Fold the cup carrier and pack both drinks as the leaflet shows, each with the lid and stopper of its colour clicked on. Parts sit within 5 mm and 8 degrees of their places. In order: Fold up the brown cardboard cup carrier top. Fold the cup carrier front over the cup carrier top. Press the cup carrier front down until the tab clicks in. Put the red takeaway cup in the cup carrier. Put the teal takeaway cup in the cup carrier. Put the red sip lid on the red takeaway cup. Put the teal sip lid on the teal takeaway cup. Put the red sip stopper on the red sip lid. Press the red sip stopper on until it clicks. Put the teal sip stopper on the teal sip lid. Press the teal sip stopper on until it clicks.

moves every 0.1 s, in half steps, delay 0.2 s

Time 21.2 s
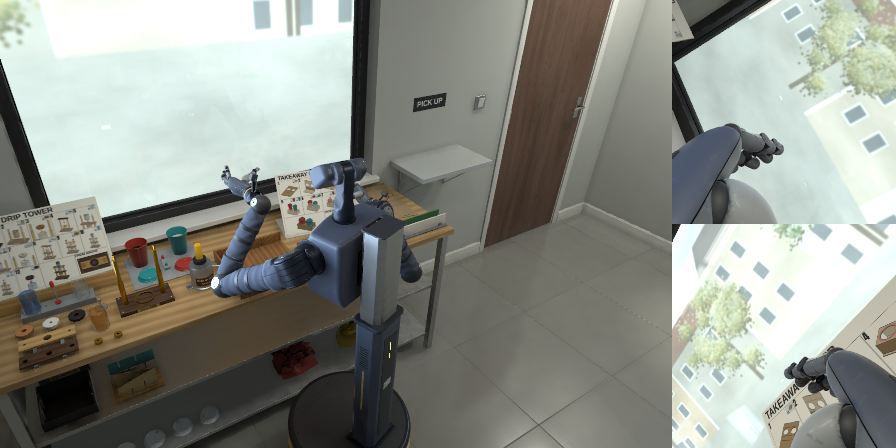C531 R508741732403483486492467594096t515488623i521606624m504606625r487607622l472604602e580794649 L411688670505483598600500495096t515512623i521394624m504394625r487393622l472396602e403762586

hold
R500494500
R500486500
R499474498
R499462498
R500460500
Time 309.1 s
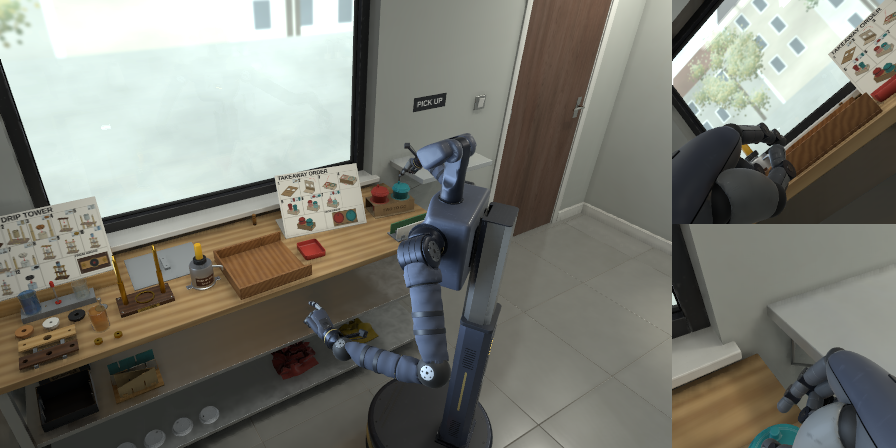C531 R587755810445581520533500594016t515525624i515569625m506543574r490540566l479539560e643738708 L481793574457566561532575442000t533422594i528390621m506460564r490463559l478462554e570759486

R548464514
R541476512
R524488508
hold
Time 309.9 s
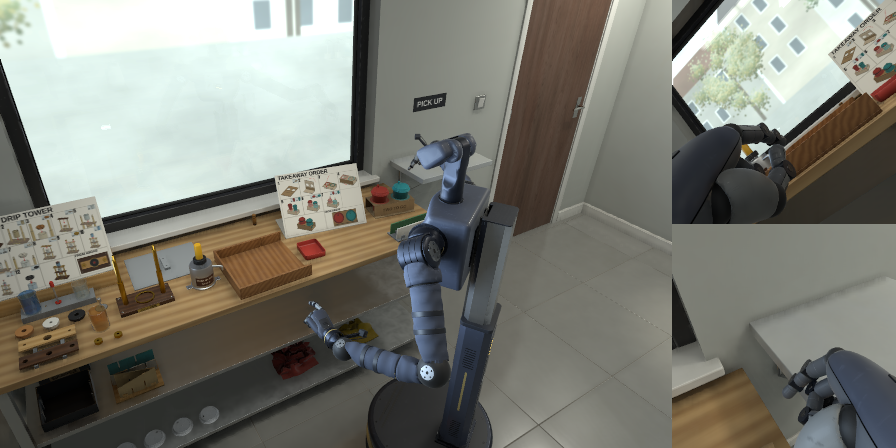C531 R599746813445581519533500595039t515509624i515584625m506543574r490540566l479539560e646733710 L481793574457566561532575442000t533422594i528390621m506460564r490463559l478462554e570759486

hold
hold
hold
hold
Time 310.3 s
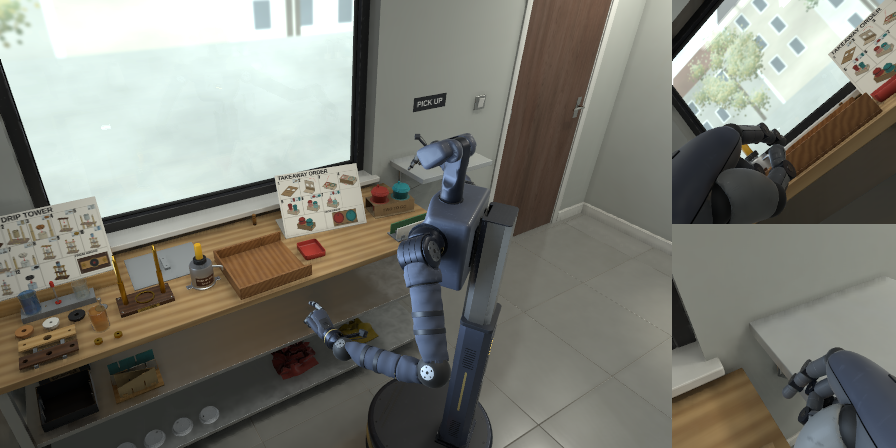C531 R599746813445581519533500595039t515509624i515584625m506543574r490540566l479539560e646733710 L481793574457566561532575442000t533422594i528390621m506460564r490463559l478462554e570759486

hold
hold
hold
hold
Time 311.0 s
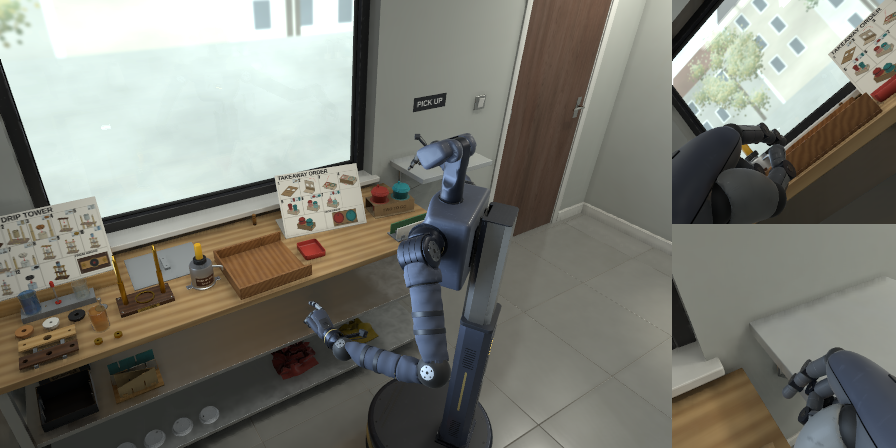C531 R599746813445581519533500595039t515509624i515584625m506543574r490540566l479539560e646734710 L481793574457566561532575442000t533422594i528390621m506460564r490463559l478462554e570759486

done
